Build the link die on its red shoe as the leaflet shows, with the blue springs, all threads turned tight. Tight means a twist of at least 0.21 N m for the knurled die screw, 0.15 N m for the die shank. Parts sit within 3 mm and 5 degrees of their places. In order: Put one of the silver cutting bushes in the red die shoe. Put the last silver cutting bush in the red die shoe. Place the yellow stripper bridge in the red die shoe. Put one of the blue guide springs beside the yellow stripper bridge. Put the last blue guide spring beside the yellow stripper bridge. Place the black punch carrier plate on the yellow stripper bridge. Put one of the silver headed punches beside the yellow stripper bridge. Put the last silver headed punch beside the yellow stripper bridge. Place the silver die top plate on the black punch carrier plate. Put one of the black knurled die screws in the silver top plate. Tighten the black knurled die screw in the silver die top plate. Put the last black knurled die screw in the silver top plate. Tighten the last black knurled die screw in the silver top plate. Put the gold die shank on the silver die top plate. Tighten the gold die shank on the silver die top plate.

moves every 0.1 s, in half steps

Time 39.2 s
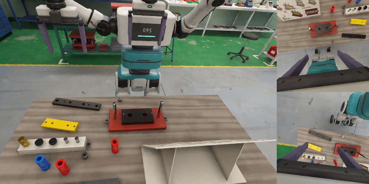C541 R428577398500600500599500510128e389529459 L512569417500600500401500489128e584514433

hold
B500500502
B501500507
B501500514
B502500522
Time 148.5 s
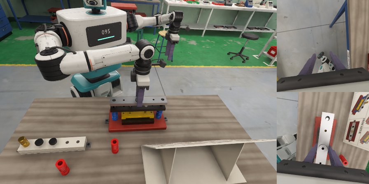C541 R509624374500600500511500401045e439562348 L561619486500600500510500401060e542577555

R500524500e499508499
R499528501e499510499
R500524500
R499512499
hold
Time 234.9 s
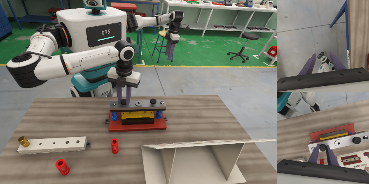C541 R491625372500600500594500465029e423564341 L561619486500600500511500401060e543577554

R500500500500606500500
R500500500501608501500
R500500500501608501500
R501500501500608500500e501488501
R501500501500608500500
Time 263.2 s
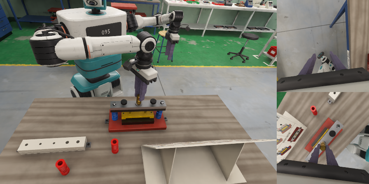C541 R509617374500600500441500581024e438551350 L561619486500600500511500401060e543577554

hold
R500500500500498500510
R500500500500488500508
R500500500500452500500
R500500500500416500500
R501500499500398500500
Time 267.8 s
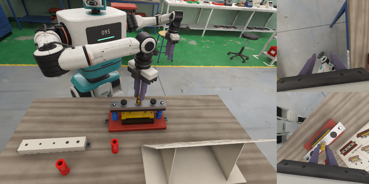C541 R509617374500600500568500427024e439559349 L561619486500600500511500401060e543577554

R503500500500606500500
R503500500500604500500
R503500500500604500500
R503500500500606500500
R503500500500606500500
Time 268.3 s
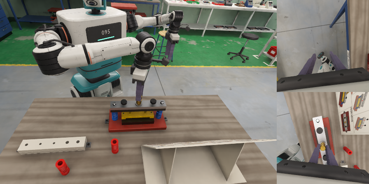C541 R509617374500600500466500406024e439557349 L561619486500600500511500401060e543577554

R503500500500606500500
R503500500500606500500e499486501
R501500499500604500500
R501500499500604500500
R501500499500606500500
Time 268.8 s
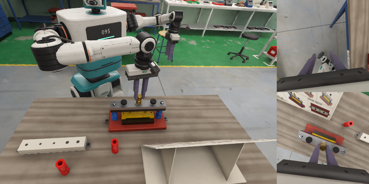C541 R509617374500600500403500477024e438554349 L561619486500600500511500401060e543576554

R501500499500606500500
R501500499500604500500
R501500499500604500500
R501500499500606500500
R501500499500598500500
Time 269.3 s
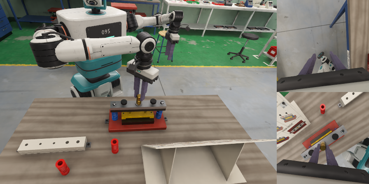C541 R509617374500600500427500568024e438552350 L561619486500600500511500401060e543576554

R500500500500560500500
R500500500500522500500
hold
hold
R500500500500498500510
R500500500500488500508
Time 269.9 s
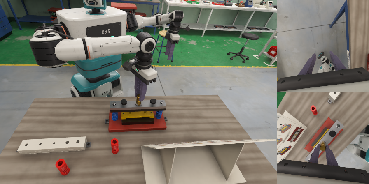C541 R509617374500600500440500580024e438551350 L561619486500600500511500401060e543576554

R500500500500452500500
R500500500500414500500
R500502500500398500500
R500502500500396500500
R500500500500396500500
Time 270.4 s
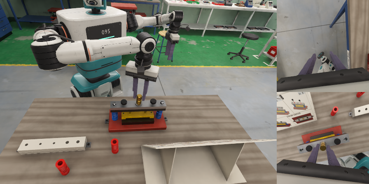C541 R509617374500600500404500529032e438554349 L561619486500600500511500401060e543576554

R500500500500394500500
R500500500500394500500
R500500500500394500500
R500500500500396500500
R500500500500396500500e500502500
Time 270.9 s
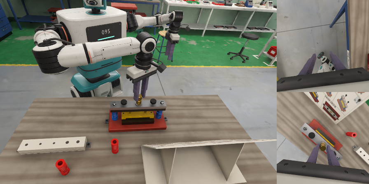C541 R509617374500600500424500435032e439557349 L561619486500600500511500401060e543576554

R500500500500394500500
R500500500500394500500
R500500500500396500500
R500500500501396499500
R500500500501394499500
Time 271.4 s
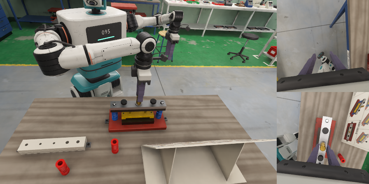C541 R509617374500600500522500403032e439558349 L561619486500600500511500401060e543577554

R500500500500394500500
R500500500500396500500
R500500500500396500500
R500500500500394500500
R500500500500394500500
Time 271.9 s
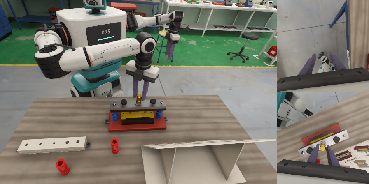C541 R509617374500600500594500466032e439560349 L561619486500600500511500401060e543577554

R500500500500396500500
R500500500500396500500
R500500500500394500500
R500500500500394500500
R500500500500396500500
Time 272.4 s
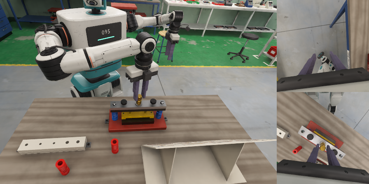C541 R509617374500600500580500560032e439562349 L561619486500600500511500401060e543577554

R500500500500396500500
R500500500500394500500
R500500500500402500486
R500500500500442500500
R500500500500490500500
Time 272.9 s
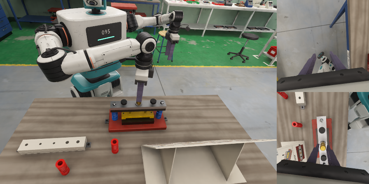C541 R509617374500600500510500600032e440563349 L561619486500600500511500401060e543577554

R500502500500544500500
R500502500500584500500e497488500
R500502500500602500492
R500502500500606500500
R500502500500606500500
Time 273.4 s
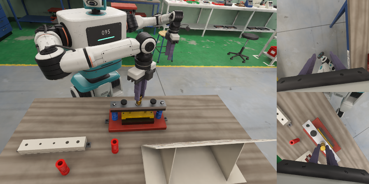C541 R509617374500600500564500577024e439561349 L561619486500600500511500401060e543577554

R500502500500606500500
R500502500499604501500
R501502501499604501500
R501502501500606500500
R501502501500606500500
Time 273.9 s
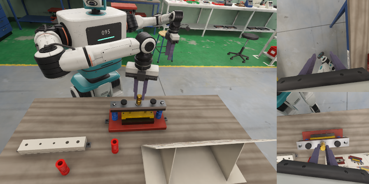C541 R509617374500600500598500478024e439560349 L561619486500600500511500401060e543577554

R501502501500606500500
R501502501500604500500
R503502500500604500500
R503502500500606500500
R503502500500606500500
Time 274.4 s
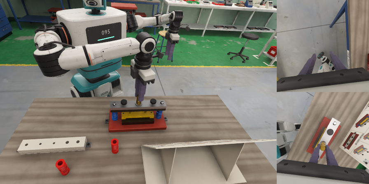C541 R509617374500600500535500406024e439559349 L561619486500600500511500401060e543577554

R503502500500606500500
R503502500500606500500
R503502500500604500500
R503502500500604500500
R503502500500606500500
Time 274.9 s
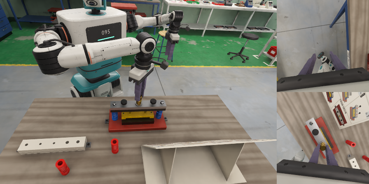C541 R509617374500600500441500419024e439557349 L561619486500600500511500401060e543577554

R501502499500606500500
R501502499500606500500e499484501
R501502499500606500500
R501502499500604500500
R501502499500604500500
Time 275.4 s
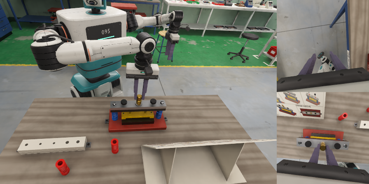C541 R509617374500600500400500506024e438554349 L561619486500600500511500401060e543576554

R501502499500606500500
R501502499500606500500
R501502499500598500500
R501502499500562500500
hold
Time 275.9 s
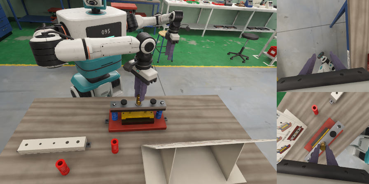C541 R509617374500600500439500580024e438551350 L561619486500600500511500401060e543576554

hold
hold
R500502500500498500510
R500502500500488500508
R500502500500450500500
R500502500500414500500
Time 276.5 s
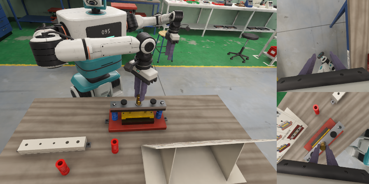C541 R509617374500600500429500570024e438552350 L561619486500600500511500401060e543576554

R501502499500396500500
R501500499500392500500
R500498500500394500500
R500498500500394500500
R500500500500394500500
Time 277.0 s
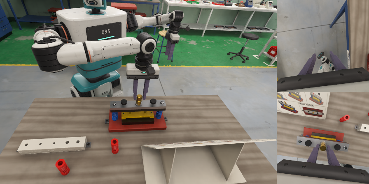C541 R509617374500600500402500479032e439555349 L561619486500600500511500401060e543576554

R500502500500394500500
R500500500500394500500
R500500500501396499500
R500500500501396499500
R500500500500394500500
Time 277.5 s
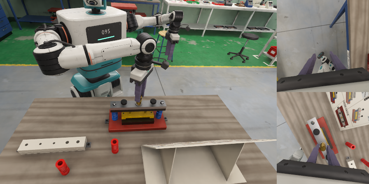C541 R509618374500600500465500407032e439558349 L561619486500600500511500401060e543576554

R500500500499394499500
R500500500500394500500
R500500500500394500500
R500500500500396500500
R500500500500396500500
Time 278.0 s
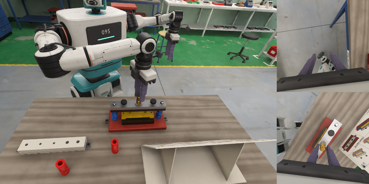C541 R509618374500600500560500420032e439560349 L561619486500600500511500401060e543576554

R500500500500394500500
R500500500500394500500
R500500500500394500500
R500500500500394500500
R500500500500396500500
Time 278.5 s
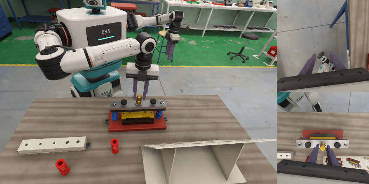C541 R509618374500600500600500507032e439561349 L561619486500600500511500401060e543576554

R500500500500396500500
R500500500500394500500
R500500500500394500500
R500500500500394500500
R500500500500394500500
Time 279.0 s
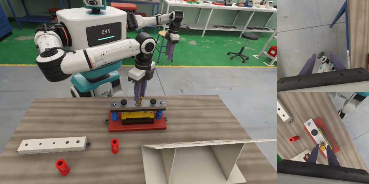C541 R509618374500600500548500588032e439563348 L561619486500600500511500401060e543576554

R500500500500402500481
R500502500500442500500
R500502500499490501500
R500500500499544501500e501492501
R500498500500586500500
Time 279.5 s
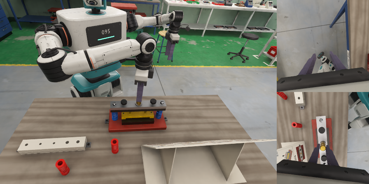C541 R509618374500600500519500598025e440563349 L561619486500600500511500401060e543576554

R500500500500606500500
R500500500500608500500
R500500500500608500500
R500500500500608500500
R501500501500608500500
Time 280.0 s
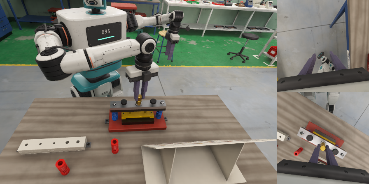C541 R509618374500600500593500536024e439562349 L561619486500600500511500401060e543576554

R501500501500606500500
R501500501500606500500e499486501
R501500501500608500500
R501500501500608500500
R501500501500608500500
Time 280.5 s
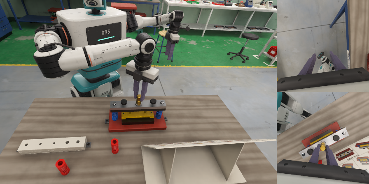C541 R509618374500600500580500440024e439559349 L561619486500600500511500401060e543577554

R501500501500608500500
R503500500500608500500
R503500500500608500500
R503500500500608500500
R503500500500608500500
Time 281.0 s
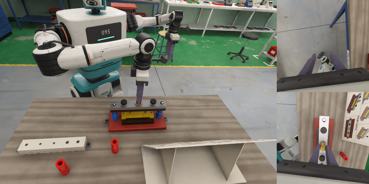C541 R509618374500600500491500400024e439558349 L561619486500600500511500401060e543577554

R503500500501608501500
R503500500501608501500
R500500500500610500500
R499500501500610500500
R499500501500612500500
